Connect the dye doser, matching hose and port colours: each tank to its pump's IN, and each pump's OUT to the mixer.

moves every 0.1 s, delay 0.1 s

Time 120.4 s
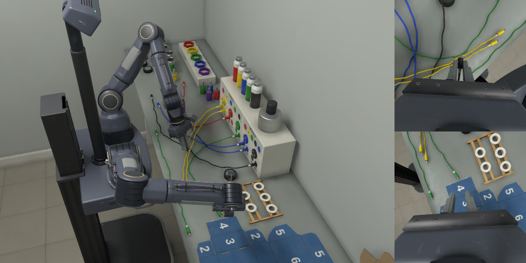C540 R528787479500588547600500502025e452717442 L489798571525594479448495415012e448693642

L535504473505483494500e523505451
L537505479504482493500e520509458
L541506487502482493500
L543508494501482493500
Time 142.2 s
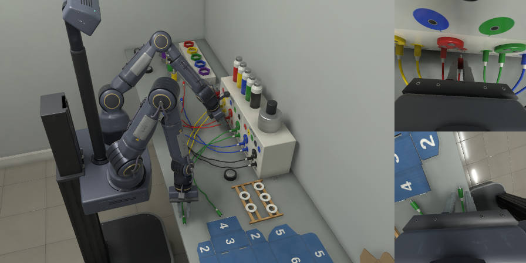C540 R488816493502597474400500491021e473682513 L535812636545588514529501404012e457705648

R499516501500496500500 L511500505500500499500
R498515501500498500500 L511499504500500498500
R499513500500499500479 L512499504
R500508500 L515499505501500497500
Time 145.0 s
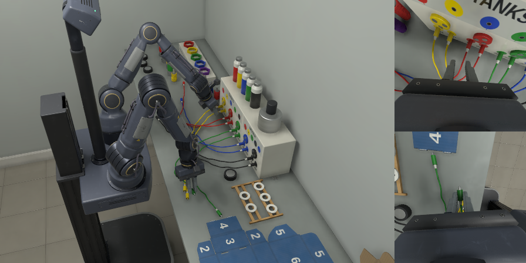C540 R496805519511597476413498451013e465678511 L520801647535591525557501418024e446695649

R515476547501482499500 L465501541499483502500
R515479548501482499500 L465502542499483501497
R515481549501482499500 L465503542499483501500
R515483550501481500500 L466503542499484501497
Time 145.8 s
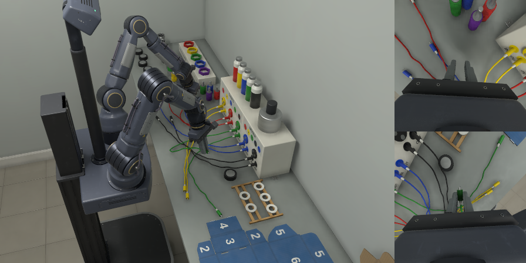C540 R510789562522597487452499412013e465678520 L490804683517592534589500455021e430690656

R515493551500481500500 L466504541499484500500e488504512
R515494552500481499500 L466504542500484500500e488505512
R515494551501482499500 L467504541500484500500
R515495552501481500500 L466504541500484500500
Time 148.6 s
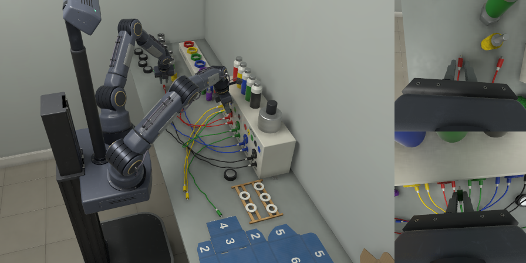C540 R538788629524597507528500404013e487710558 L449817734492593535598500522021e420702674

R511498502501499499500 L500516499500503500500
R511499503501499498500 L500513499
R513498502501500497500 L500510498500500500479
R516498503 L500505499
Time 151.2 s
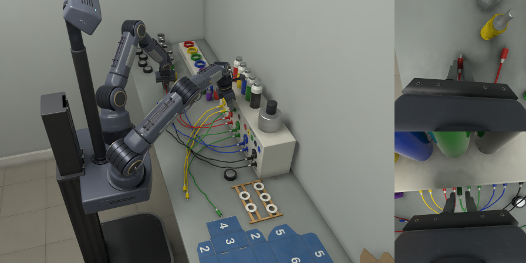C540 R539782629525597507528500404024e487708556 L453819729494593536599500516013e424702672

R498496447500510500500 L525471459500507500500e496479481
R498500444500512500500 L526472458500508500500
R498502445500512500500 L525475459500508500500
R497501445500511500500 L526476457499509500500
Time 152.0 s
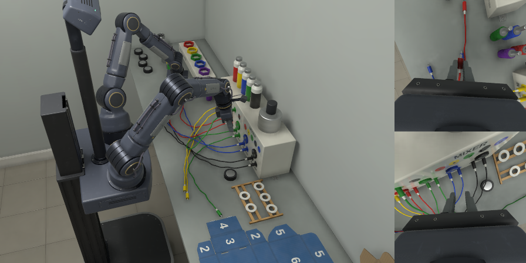C540 R538780584526596499497500400024e481688528 L475798694503593536600500491013e422686655

R498502444500512500500e490491470 L528484454500512500500
R498502444500511500500 L528485455500513500500
R498502445500512500500 L528487454500514500500
R498502444499512500500 L529489452500515500500e512501495
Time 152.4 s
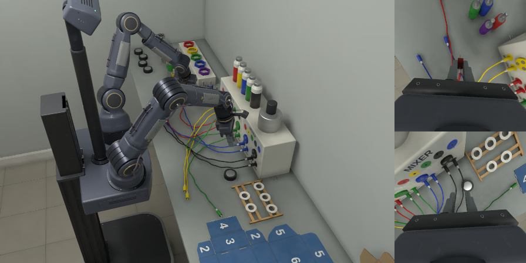C540 R538782558525597495478500403024e475683512 L489790673511593535595500470013e424684649

R498503446499512500500 L528490453499515500500
R498503444500512500500 L529491452499516500500
R498502444500512500500 L529493452500516500500
R498502445500512500500 L528494452500516500500
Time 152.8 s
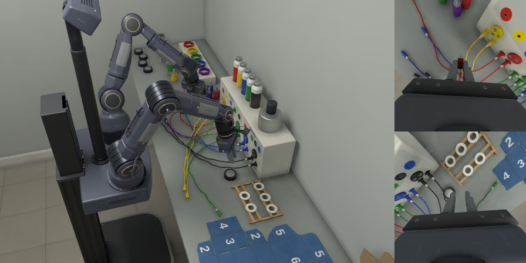C540 R537783537524597491463500407024e471681505 L500787655517593531587500452013e429684648

R498503446500512500500 L528495453500516500500
R497503446500512500500 L528495453500517500500
R497503445499512500500 L529496452499517499500
R498502446499511500500 L528496453499517499500e525511491
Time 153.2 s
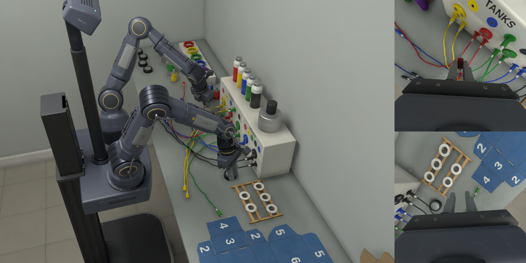C540 R537784511522597487445501417024e465680497 L515785632525593526571501430013e441687642

R498502445500512500500 L529497452500517500500e527513490
R498502446500512500500 L529497453500517500500
R497502446500511500500 L529497453500517499500
R497502445499512500500 L530498453499517499500
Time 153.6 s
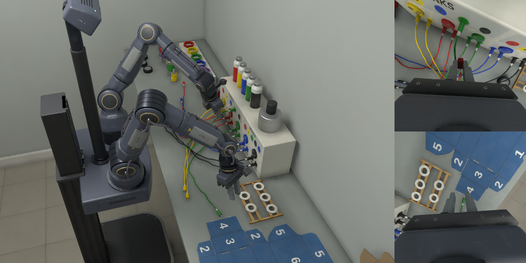C540 R537786490519597483433500426024e464680493 L526784615529594520554501416013e449692638

R497503446499512500500 L531500455499516500500
R498503449500511499500 L528505467500513500500
R497502450500510499500 L525511482500509499500
R497501459500508500500 L519511496500505499500
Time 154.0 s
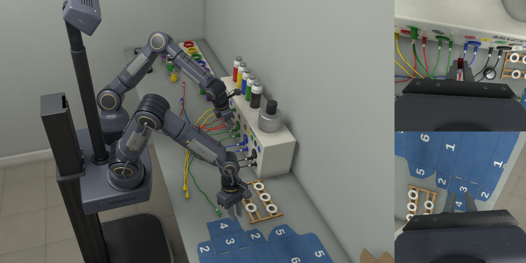C540 R536787467516597480421500439024e465682489 L539785596533594512533501406013e461699631

R498501469499506500500 L515507503
R499500483499504500500 L508502504
R498499493
L499499502
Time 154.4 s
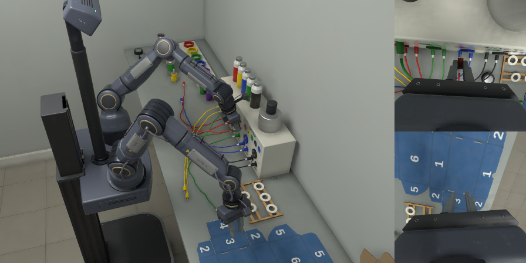C540 R536788453514597478416500446024e468685486 L546788596534594511529501404013e465704629

hold
hold
hold
hold
R499499503 L498499501
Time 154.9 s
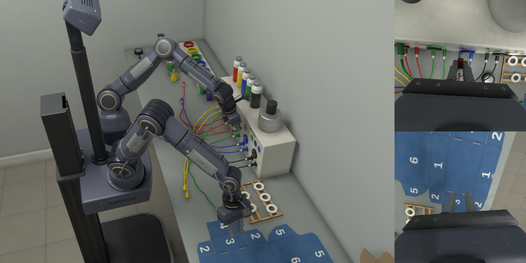C540 R536788452514597478415500447024e468685486 L546788596534593511529501404013e465704630

L498499502
hold
hold
hold
L503499502e503505504
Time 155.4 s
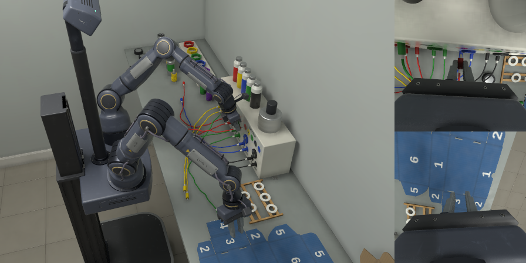C540 R536788453514597478415500447024e468684486 L546788596534593511529501404013e465704630

L507498504
L510499505499500499500
L510499504
L511499504500500498500
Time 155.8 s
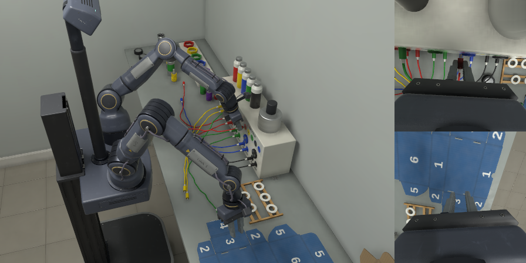C540 R536788453514597478415500447024e468684486 L549788598534593511529500404013e467706631

L512499506
L516499507501500496500
L519499508
L519499508
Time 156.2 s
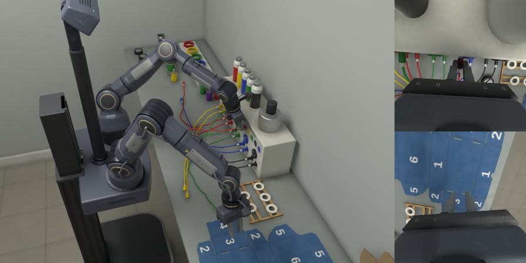C540 R535788453514597478415500447024e468684486 L551788598533594510529500404013e468708630

L516499507
L505499504500500497500
L497499501500500498500
L495499501500500499500
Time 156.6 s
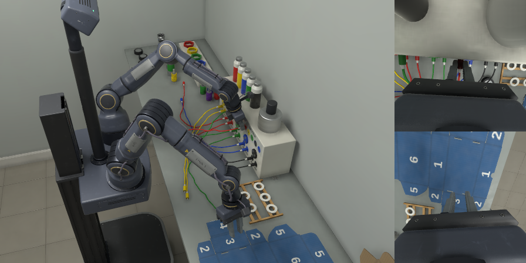C540 R535788453514597478415500447024e468684486 L552788598533594510529500404013e468708630

hold
hold
L496499501500500500511
hold
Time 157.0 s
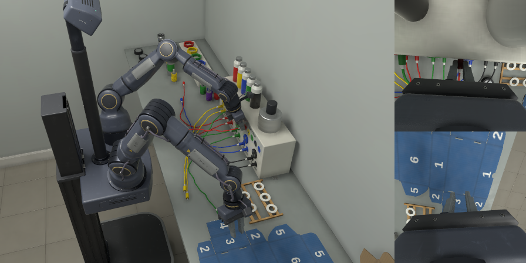C540 R536788453514597478415500447024e468684486 L552788598534593510529500404013e468707630

hold
hold
hold
hold
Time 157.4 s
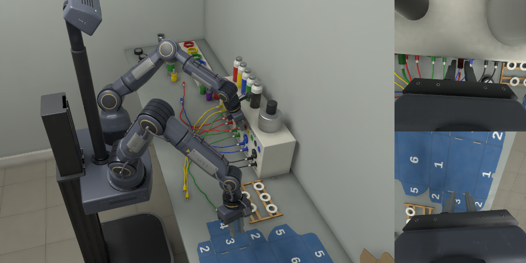C540 R536788453514597478415500447024e468684486 L551788598534593510529500404024e467706631

L499498500
L496488499500499500500
L491477500500496500500
L481478505500490500500
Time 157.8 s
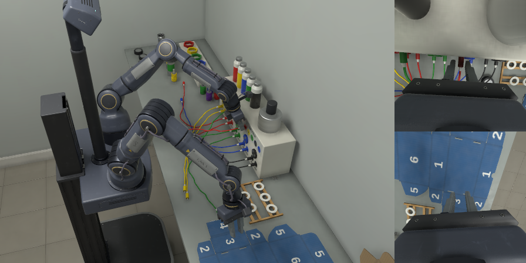C540 R536788453514597478415500447024e468684486 L550784598534593511530500405024e465704630

L473486513499485501500
L464496522499482501500e479482511
L457501528499481501500e475481514
L452503530499481501500e471480514
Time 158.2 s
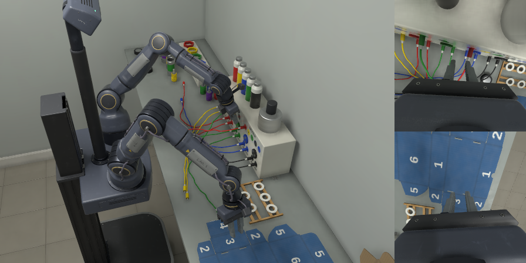C540 R536788453514597478415500447024e468684486 L540780603531594516547499412024e459698632

L451504530499481501500e471481512
L452505530499481501500
L453506530499481501500
L451506531499481501500
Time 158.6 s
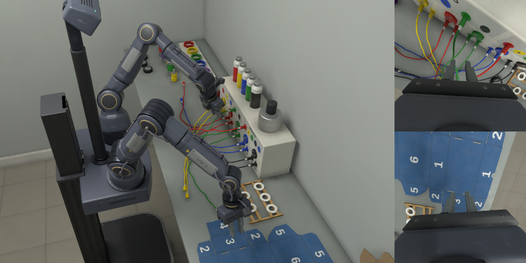C540 R536788453514597478415500447024e468684486 L520782615525594522570499428024e446689637

L451506530499481501500
L452506530499481501500
L452506530499481501500
L452507530499481501500
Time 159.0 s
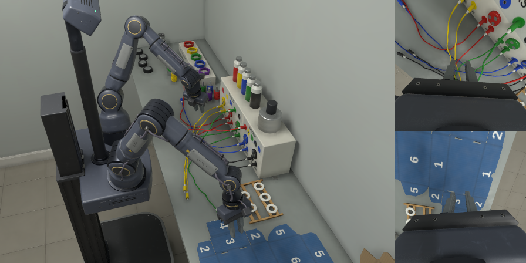C540 R536788453514597478415500447024e468685486 L500784627517595527587498451024e433683641

L454508528499481501500
L454509528499481501500
L454510528499481501500
L456511527499482501500
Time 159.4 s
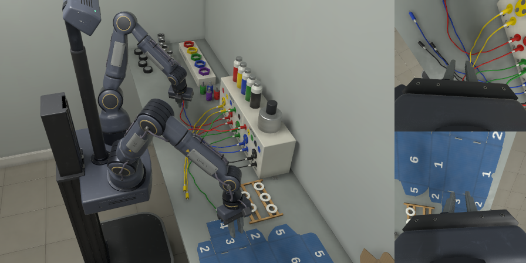C540 R536788453514597478415500447024e468685486 L477789641507596529598499481024e417679643

L457512526499482501500
L459515525499481501500
L460518523499481501500
L463521521499481501500
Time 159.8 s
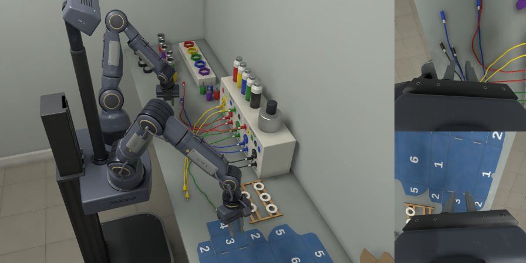C540 R536788453514597478415500447024e468685486 L459795652498596528600500509024e411678644

L466525519499481501500
L473530515499482500500
L481533511500484499500e526513516
L489530505500487499500
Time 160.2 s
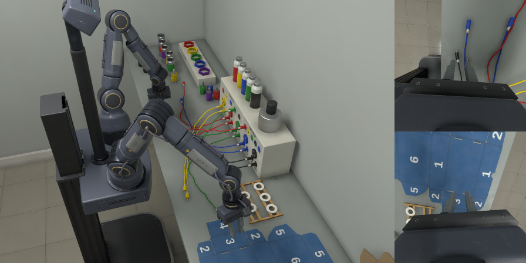C540 R536788453514597478415500447024e468685486 L448805659491596525595501532024e414680646

L495523502500491500500
L499511500500496500500
hold
hold
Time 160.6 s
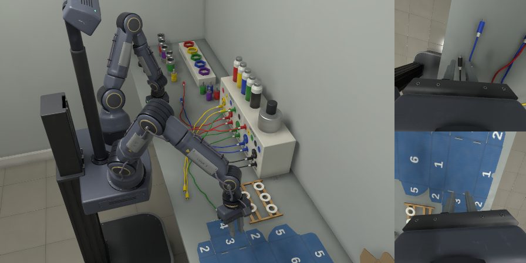C540 R536788453514597478415500447024e468685486 L445815660488597523589500545024e424685651

hold
L500507500500497500500
L500513499500494500500
L500516499500495500500
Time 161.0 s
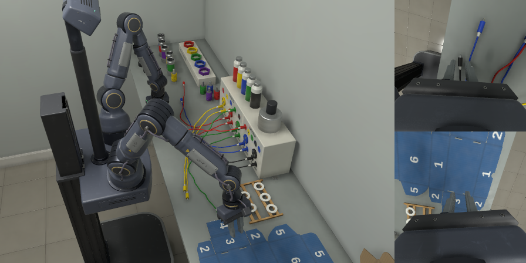C540 R536788453514597478415500447024e468685486 L445817660487597523588500548024e428687652

L500515500500497499500
L499515500
L499512500
hold
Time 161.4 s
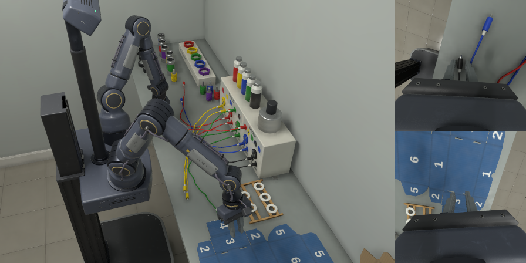C540 R536788453514597478415500447024e468685486 L445822660487597522586500551024e434690653

L499501500
L499501500500500500476
hold
hold
hold
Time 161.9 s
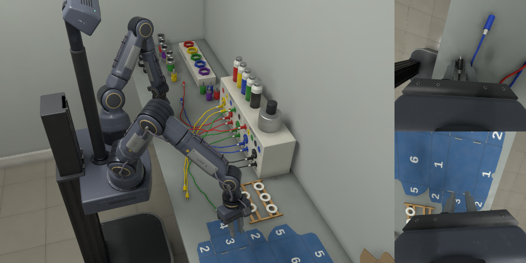C540 R536788453514597478415500447024e468685486 L446824660487597523586500551024e436691654

hold
hold
hold
hold
L506492498500504500500
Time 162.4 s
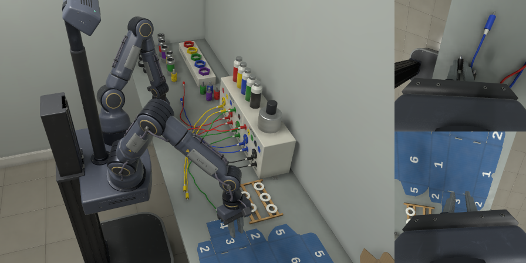C540 R536788453514597478415500447024e468685486 L445824659487597522586500551013e436691654

L513482495500509500500
L518471491499514500500
L521464489499517501500
L523463487499518501500
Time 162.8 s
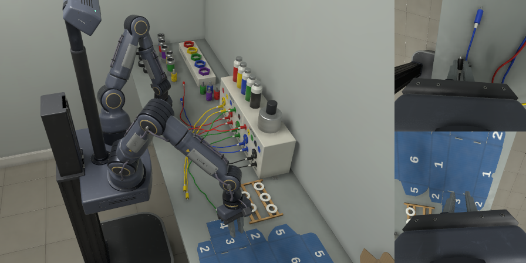C540 R536788453514597478415500447024e468685486 L451817657489597523591500540013e430687651

L525464487500518501500
L526464487500518500500
L527465486500518499500
L528466486500519499500
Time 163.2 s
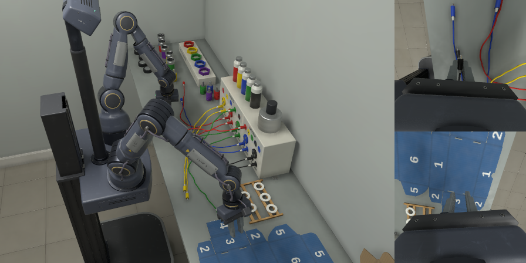C540 R536788453514597478415500447024e468685486 L461801652495597525599502515013e419681646

L529467485500519499500
L530470485500518499500
L532473483500518499500
L534478482500519500500
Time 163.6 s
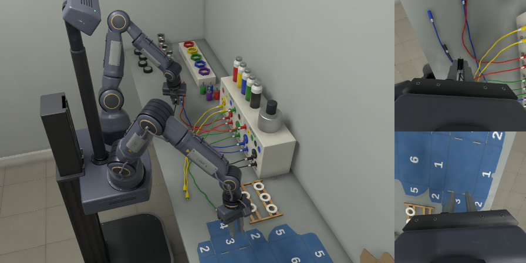C540 R536788453514597478415500447024e468685486 L476786645504597526599500484013e415679643

L536482480500519500500
L538487479500518499500
L540490477500518499500
L541492476500519499500
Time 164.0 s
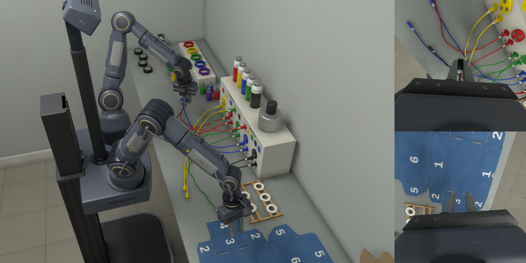C540 R536788453514597478415500447024e468685486 L492779636511597524591500458013e424681643

L542492476500519500500e531512501
L541492477500518500500
L540492477500518499500
L540493476500519499500
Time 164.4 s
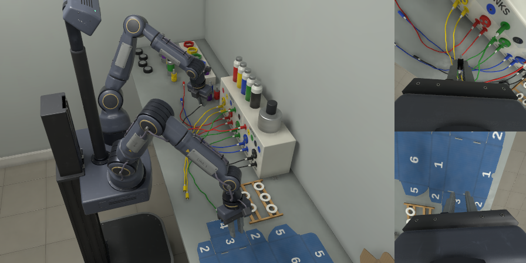C540 R536788453514597478415500447024e468685486 L508776627516597520578501437013e434684643

L539495478500518499500
L538499480500518499500
L534505483500518499500
L529516489499519500500
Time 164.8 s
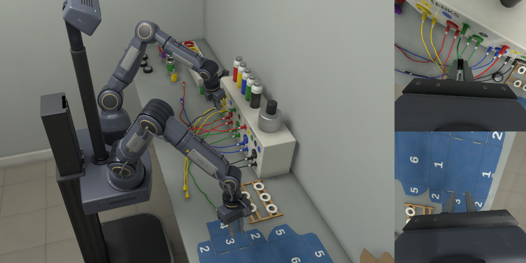C540 R536788453514597478415500447024e468685486 L528774616522596515555500416013e449692640

L522525495499518500500
L516528501500515499500
L512525502500511499500
L510515503500506499500
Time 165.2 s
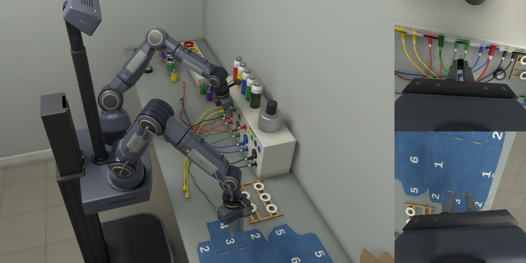C540 R536788453514597478415500447024e468685486 L536784614524597509535500406013e456699641

L509506504500503500500
L505501503500501500500
hold
hold
